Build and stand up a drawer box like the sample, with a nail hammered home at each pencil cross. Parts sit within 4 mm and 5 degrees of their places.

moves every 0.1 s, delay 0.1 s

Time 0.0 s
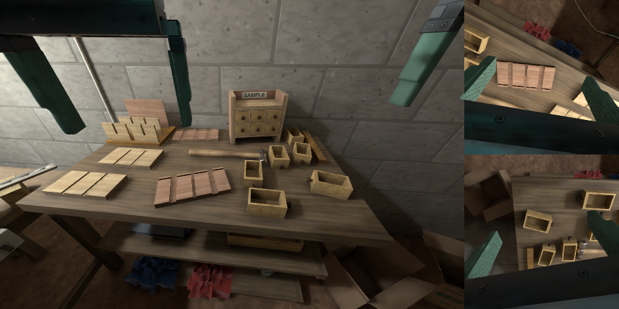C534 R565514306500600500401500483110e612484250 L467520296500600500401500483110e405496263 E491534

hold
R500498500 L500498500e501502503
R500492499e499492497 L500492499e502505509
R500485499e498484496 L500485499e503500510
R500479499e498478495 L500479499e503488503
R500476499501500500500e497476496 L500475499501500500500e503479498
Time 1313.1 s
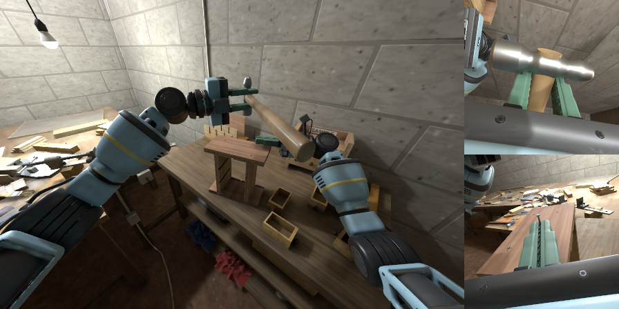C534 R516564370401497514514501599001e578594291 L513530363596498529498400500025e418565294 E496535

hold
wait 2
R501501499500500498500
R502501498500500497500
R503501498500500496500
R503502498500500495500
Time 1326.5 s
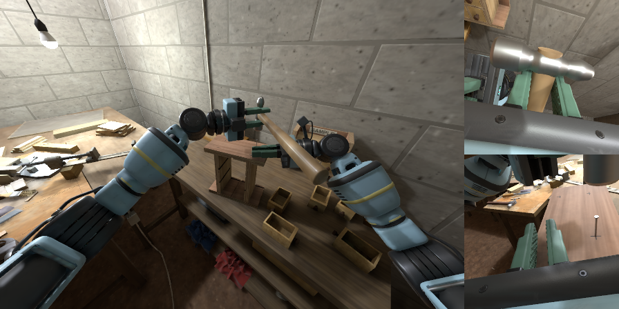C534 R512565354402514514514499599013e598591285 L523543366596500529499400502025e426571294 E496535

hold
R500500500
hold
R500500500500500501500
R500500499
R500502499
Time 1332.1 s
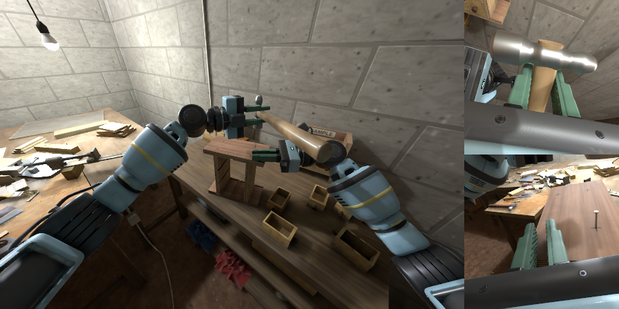C534 R512568354402510515515499599013e598594284 L522554366596500529497401510025e426577292 E496534

L501468500e498480507
L502465500e497475508
L501484500e499489503
hold
hold
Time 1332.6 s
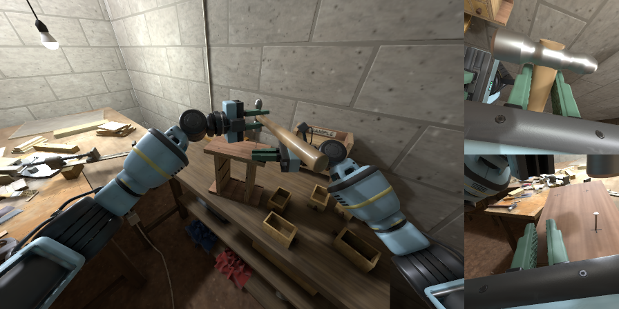C534 R512568354402510515514499599013e598594283 L523545366596501529497401511024e426571294 E496535

hold
hold
L501500502
L501501502
hold
L500500501500500499500
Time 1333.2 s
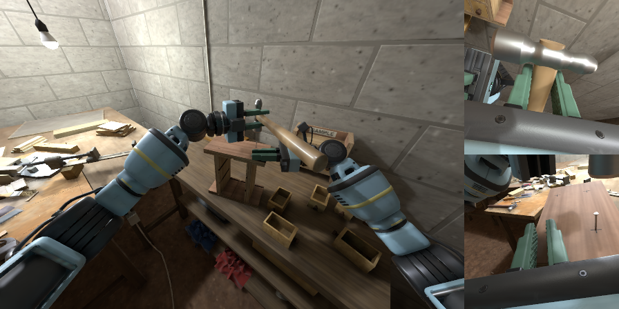C534 R512568354402510515514499599013e598594283 L523545366596500529497401510024e426571294 E496535

hold
hold
L501479499
L502448495e497464509
L502482495500500501500
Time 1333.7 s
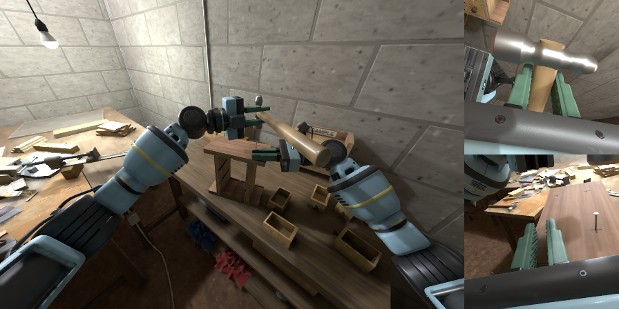C534 R512568354402510515514499599013e598594283 L523534365596499529496401510024e425565295 E496535

L500571500
L499592505e502559483
L500491502e499494502
L502417499e497442517
L501473499e498482505
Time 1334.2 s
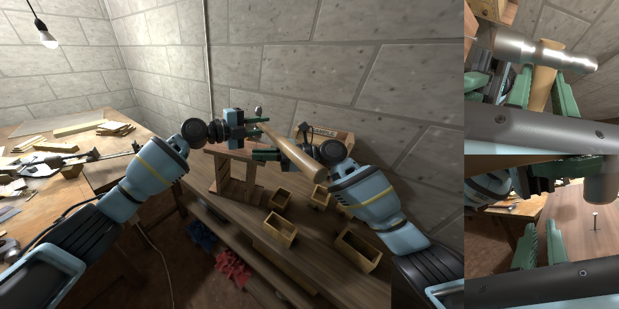C534 R512568354402510515515499599013e598594283 L523536365596500529497401510025e425566295 E496535

L500585503e502552483
L498561506e501540488
L499444501e499465511
L501427500e496450515
L502522499e500513495
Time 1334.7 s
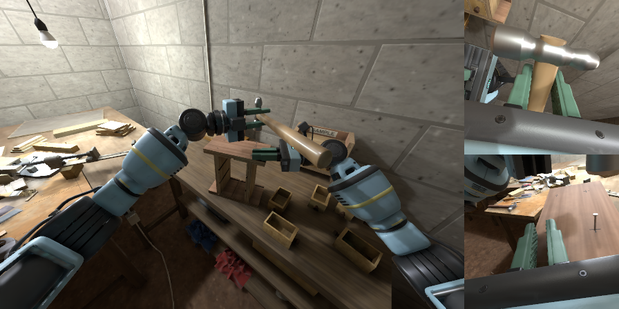C534 R512568354402510515514499599013e598594283 L523534364596500529497401510024e424565296 E496535

L499594504e503559482
L498517504e500512496
L501418500e498445516
L501456500e498470509
L501570501e502542486
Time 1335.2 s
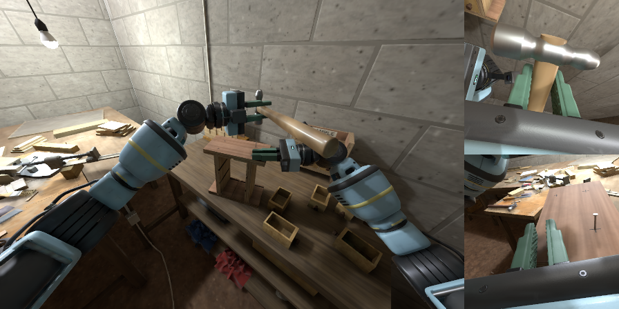C534 R512568355402510515515499599013e598594284 L523535364596501529498400510024e424566296 E496535

L498578505e502550486
L499466502e499480507
L502420500e496444516
L502495498e499496501
L500592503e503557482
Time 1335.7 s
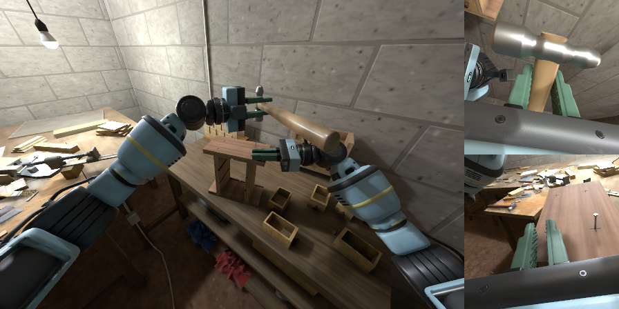C534 R512568355402510515515499599013e598594284 L523540365596501529498400510024e424568295 E496534

L498542505e501527492
L500423501e499452514
L501440500e496459512
L501546499e500527491
L499589505e502556483
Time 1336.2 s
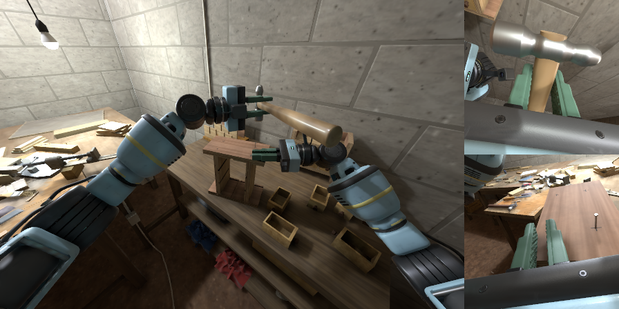C534 R512568355402510515515499599013e598594284 L523547365596501529498401510024e424573294 E496534

L499492503e500496502
L502416499e498443517
L501471498e498481505
L500583502e503551484
L498579506e503550485
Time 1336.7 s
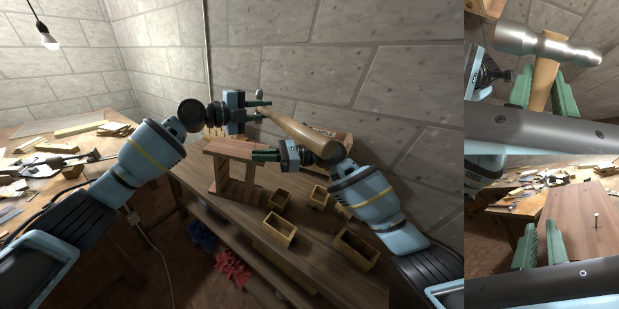C534 R512568355402510515515499599013e598594284 L523552365596501529498401510024e424576293 E496534

L500491502e499495502
L501464501e496473509
L501473500e498482506
Le499496501
hold
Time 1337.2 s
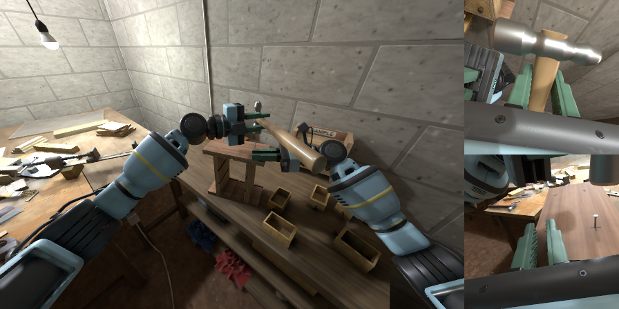C534 R512568354402510515515499599013e598594283 L523546365596501529497401510024e424573294 E496535

hold
hold
L500465495501500499500
L500446491501500498500
L500509494501500498500e495510496
